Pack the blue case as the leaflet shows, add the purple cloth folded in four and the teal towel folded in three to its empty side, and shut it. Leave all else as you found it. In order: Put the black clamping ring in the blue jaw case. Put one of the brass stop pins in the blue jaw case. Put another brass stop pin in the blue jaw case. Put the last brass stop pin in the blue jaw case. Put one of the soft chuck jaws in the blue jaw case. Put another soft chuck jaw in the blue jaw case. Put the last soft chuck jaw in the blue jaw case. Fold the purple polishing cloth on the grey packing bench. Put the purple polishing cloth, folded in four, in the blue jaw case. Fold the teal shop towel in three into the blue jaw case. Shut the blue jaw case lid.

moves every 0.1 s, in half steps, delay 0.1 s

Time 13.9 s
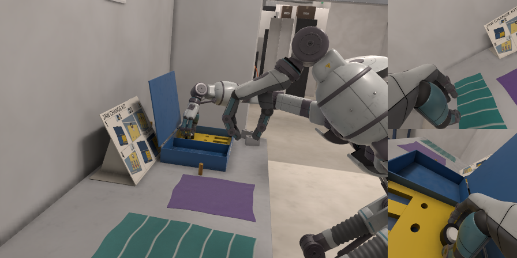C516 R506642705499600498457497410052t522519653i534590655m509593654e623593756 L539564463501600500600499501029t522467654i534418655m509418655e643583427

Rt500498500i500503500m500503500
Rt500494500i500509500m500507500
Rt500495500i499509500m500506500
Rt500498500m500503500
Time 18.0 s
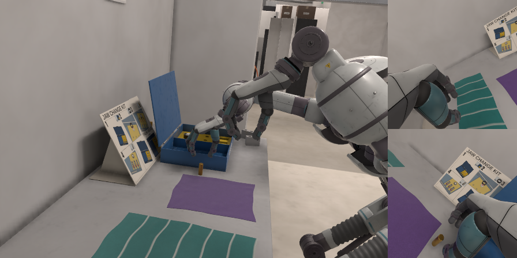C516 R519630601493600500401493492048t521524653i533592655m509591654e577579716 L539564464501600500600499501029t522467654i534418655m509418655e643584427

R505526483t500503499
R503528488t500498500i500499500m500499500
R502530493t500500501i500496500m500497500e496508495
R500528497t500501500i500499500m500499500
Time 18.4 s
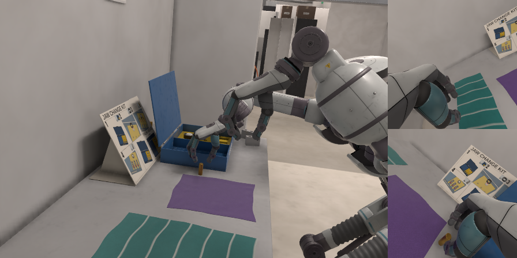C516 R520635598494600500401494492039t521528653i533587655m509587654e575582714 L539564463501600500600499501029t522467654i534418655m509418655e643584427

R500526500t501510498i500495499m499495499
R500522500t500503500i500499500m500499500
R500516500t500504500i500498500m500498500
R500510500t500508498i500496499m500497499
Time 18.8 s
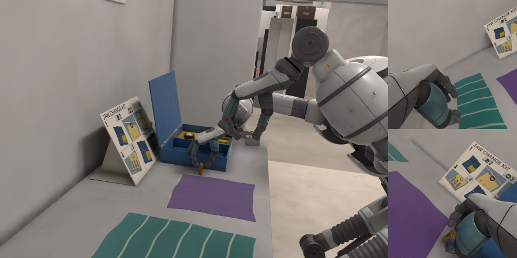C516 R520640598493600500401493492029t522534653i533583654m509583654e575584713 L539564464501600500600499501029t522467654i534418655m509418655e643584427

Rt500499500i500501500m500500501
Ri500501501m500501501
Rm500502501
Ri500501500
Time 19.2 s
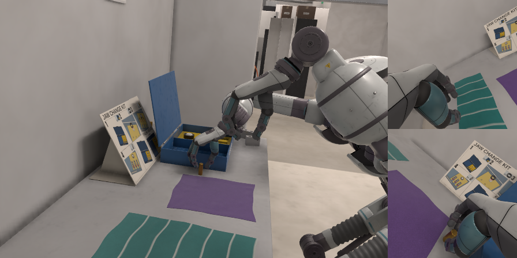C516 R520641598493600499401493492029t522534653i534584655m509583655e575585713 L539564464501600500600499501029t522467654i534418655m509418655e643584427

Rt500501501i500497500m500498500
Rt500505501i500494500m500495500
Rt500505500m500495500
Rt500506500i500493500m500494500
Rt500506500i500493500m500494500
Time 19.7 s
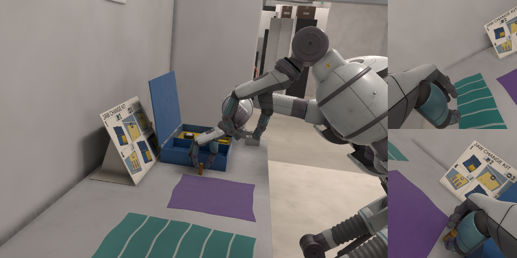C516 R520641598493600499401493492021t522537654i534578655m509579655e575585713 L539564464501600500600499501029t522467654i534418655m509418655e643584427

Rt500505500i500493500m500494500
Rt500506500i500493500m500494500
Rt500501499i500493499m500499499
Rt499502499i500497499m500498499
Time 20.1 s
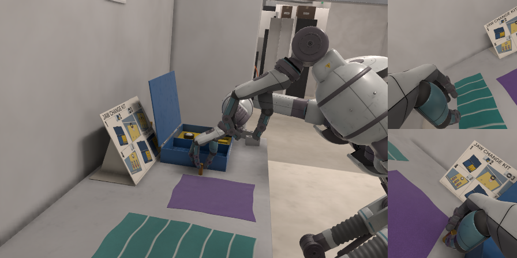C516 R520641598493600499401493492010t522542654i534570655m509574656e575585713 L539564464501600500600499501029t522467654i534418655m509418655e643584427

Rt500508497i499497498m500495497
Rt501514496i499497498m499493497
Rt501514496
R500496500i499496499
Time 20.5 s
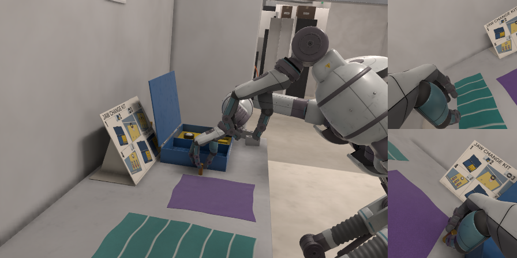C516 R520641598493600499401493492007t522543653i533568654m509573655e575585713 L539564464501600500600499501029t522467654i534418655m509418655e643584427

R500480500t501511497m500493497
R500458500
R500428500e503458500
R502410506t500512496m500492497e506448501
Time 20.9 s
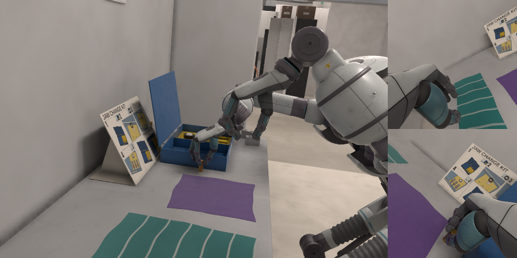C516 R520635598493600499401493492006t522544653i533567654m509573655e575583713 L539564464501600500600499501029t522467654i534418655m509418655e643584427

R502404529500502500500t500514496i499495498e519450521
R506420556500504500500t501515495m499491496e535462544
R505450588500508500500t501516495i499494498m499490496
R506476605500510500500i499495498
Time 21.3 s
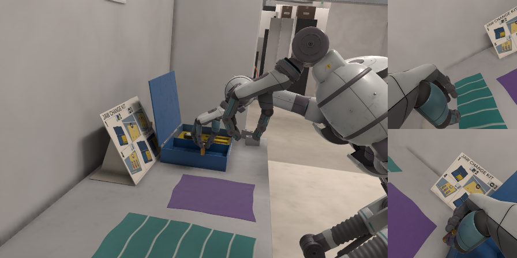C516 R521618605493600500400493494006t522544653i533567654m509574655e579574717 L539564463501600500600499501029t522467654i534418655m509418655e643584427

R506496612502510499500e566510581
R506500612502510499500e571504577
R506500612502510499500e575508576
R506500612500510500500e577510569
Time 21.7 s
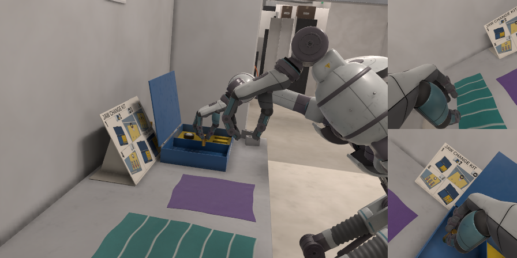C516 R522617628493600500400493501005t522545653i534567654m508574655e592575733 L539564464501600500600499500029t522467654i534418655m509418655e643584427

R508500613500510500500e582510568
R508498613502510499500
R509500612500510497500
R505498610502510499500
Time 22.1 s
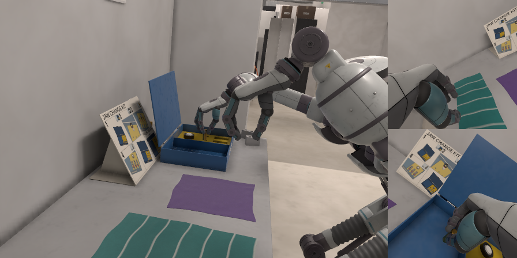C516 R524617650494600501401493508005t522545653i534567654m508574655e608577747 L539564464500600500600500500029t522467654i534418655m509418655e643584427

R506500612500510500500e584510549
R506502612500510500500e582510543
R506508608500510500500e582510540
R506524595502508499500
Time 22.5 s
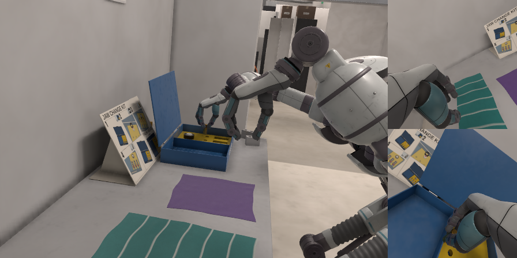C516 R525617673494600501401494515005t522545653i534567654m508574655e625580757 L539564464500600500600500500029t522467654i534418655m509418655e643584427

R504548563502506499500
R502570532t500515495m500489495
R499564508
R498546501501500502500
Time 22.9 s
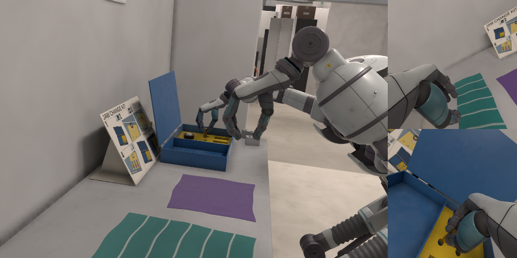C516 R526628684495600502402495518005t522545653i534567654m509574655e635583761 L539564464501600500600499501029t522467654i534418655m509418655e643583427

R502524499
hold
hold
hold
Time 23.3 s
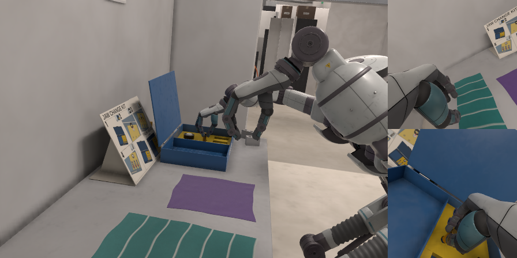C516 R526632684494600502402494518005t522544653i534567654m509574655e636585762 L539564464501600500600499501029t522467654i534418655m509418655e643583427

hold
R494506499501500502500
R492514499
R494522499501500502500
R497524500
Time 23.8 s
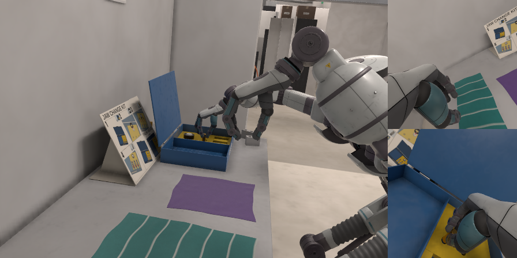C516 R525634684494600503402493518005t522544653i534567654m509574655e635586761 L539564463501600500600499501029t522467654i534418655m509418655e643583427

R500526500
R500526500
R500518500
hold
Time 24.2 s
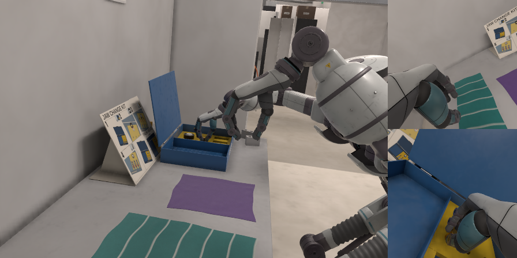C516 R525639684493600503402493518005t522544653i534567654m509574655e635587761 L539564464501600500600499501029t522467654i534418655m509418655e643583427

hold
Rt499511496i499497499m499491496
Rt500504499i500499500m500497499
R500500500t500499500i500501500m500501500
hold
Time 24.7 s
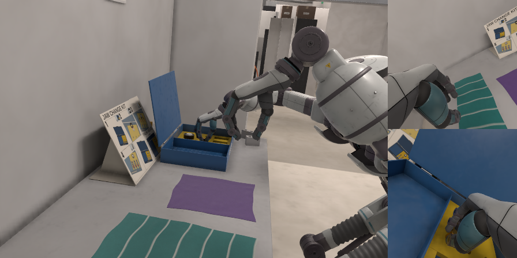C516 R525639684493600503402493518007t522543653i534567654m509574655e635588761 L539564463501600500600499501029t522467654i534418655m509418655e643583427

Ri500501500m500501500
Rt500499500i500501500m500501500
Rt500497500i500504500m500503500
Rt500493500i501511500m500507499
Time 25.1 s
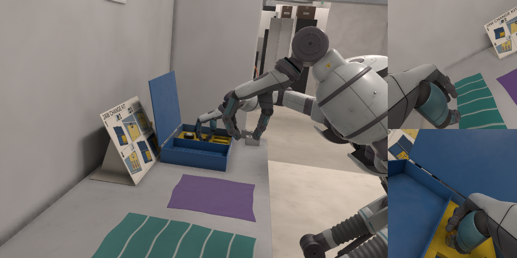C516 R525639684493600503402493518010t522542653i534568654m509576655e635588761 L539564463501600500600499501029t522467654i534418655m509418655e643583427

Rt500490500i500516500m500509499
Rt500493500i500512501m500506500
hold
hold
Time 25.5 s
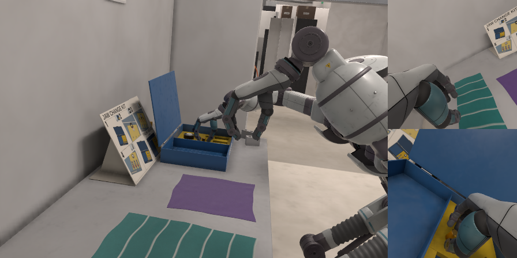C516 R525639684493600503402493518031t522533653i534583654m509584655e635588761 L539564464501600500600499501029t522467654i534418655m509418655e643583427

hold
R500498500m500499500
R500494500
R500478500
R501462507e503484500
R498454537500492500500
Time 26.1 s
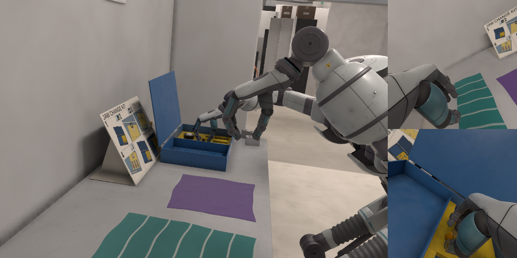C516 R525638684493600503402493518031t522532653i534584655m509584655e635587761 L539564464501600500600499501029t522467654i534418655m509418655e643583427

R496458572500486500500
R492468600500480500500
R494478612498478501500
R492482616498478501500
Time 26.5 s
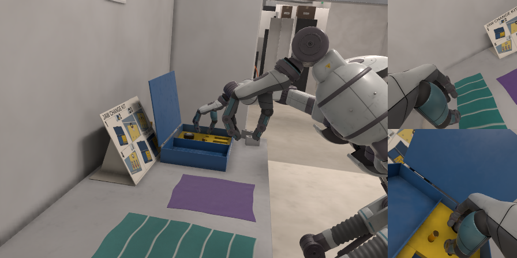C516 R524630696493600503401493510031t522532653i534584655m509584655e644586764 L539564463500600500600500501029t522467654i534418655m509418655e643583427

R492482616498478501500
R491480614500476500500
R492482613500476500500
R488482614498476501500
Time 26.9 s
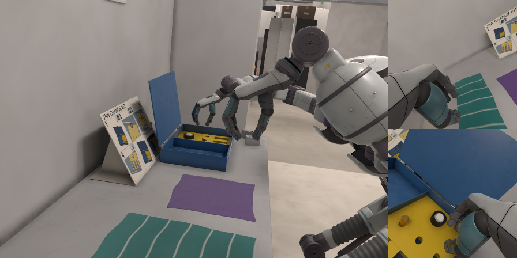C516 R523626719493600501400493493031t522532653i534584655m509584655e656586767 L539564463500600500600500501029t522467654i534418655m509418655e643583427

R481484612498476501500
R460488605500474500500
R438494589500470500500e440492491
R414504565500470500500e410490482
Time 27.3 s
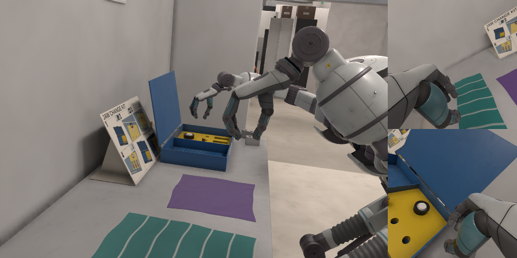C516 R519622742493600499403493476031t522532653i534584655m509584655e657586767 L539564464500600500600500500029t522467654i534418655m509418655e643583427

R398508542501472502500e389488472
R391516520503474500500
R387514505503476500500
R392518496503478500500
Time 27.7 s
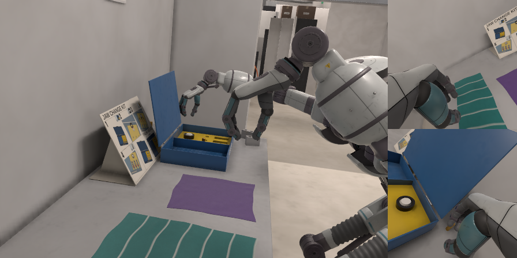C516 R500624752493600497410493457031t522532653i534584655m509584655e636585762 L539564464501600500600499501029t522467654i534418655m509418655e643584427

R402518495503480500500
R426516497503486500500e405496447
R449508497501492502500e436496461
R476502499501496502500
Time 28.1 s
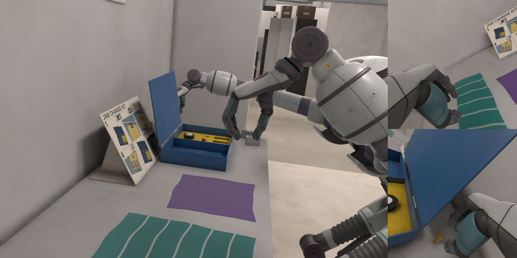C516 R480628751495600496417493445031t522532653i534584655m509584655e612585750 L539564463501600500600499501029t522467654i534418655m509418655e643584427

hold
hold
hold
hold
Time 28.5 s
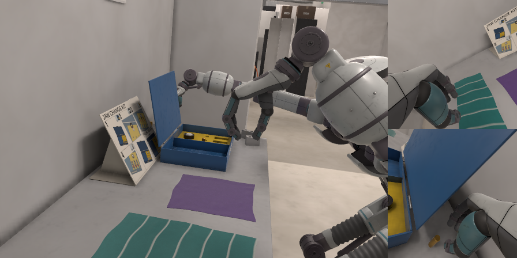C516 R477628751494600496418493443031t522532653i534584655m509584655e608585747 L539564464501600500600499501029t522467654i534418655m509418655e643584427

R510514490
R519530482
R524548481
R518554484
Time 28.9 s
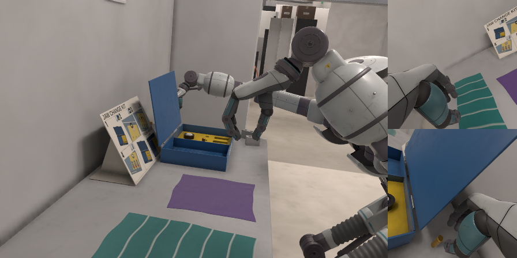C516 R479631749494600496418493443031t522532653i534584655m509584655e611586749 L539564463501600500600499501029t522467654i534418655m509418655e643584427

R510554490
R502542496
R500524500
hold
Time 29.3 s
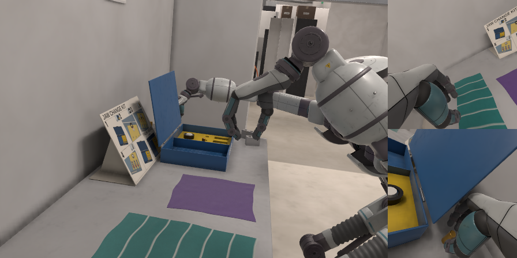C516 R481641747494600496418493443031t522532653i534584655m509584655e614591751 L539564464501600500600499501029t522467654i534418655m509418655e643584427

hold
hold
hold
Rt500502500i500497500m500498500
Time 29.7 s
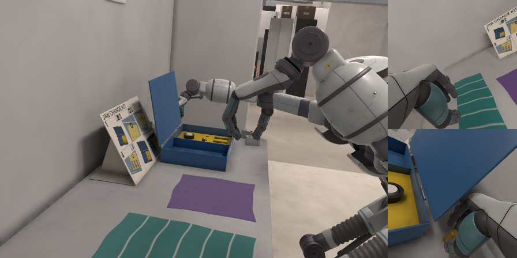C516 R482642747494600496418493443031t522532653i534584655m509584655e614591751 L539564464501600500600499501029t522467654i534418655m509418655e643584427

Rt500505500i500494500m500494500
hold
Rt499504500i500494500m500494500
Rt499504500i500494500m500494500
Rt500504500i500494500m500494500
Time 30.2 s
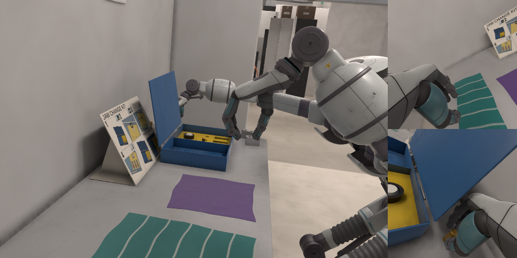C516 R482642747494600496418493443020t522537653i534578655m509578655e614591751 L539564464501600500600499501029t522467654i534418655m509418655e643584427

Rt500504500i500494500m500494500
Rt500504500i500494499m500494499
Rt500499500i500493499m500499499
Ri499494500
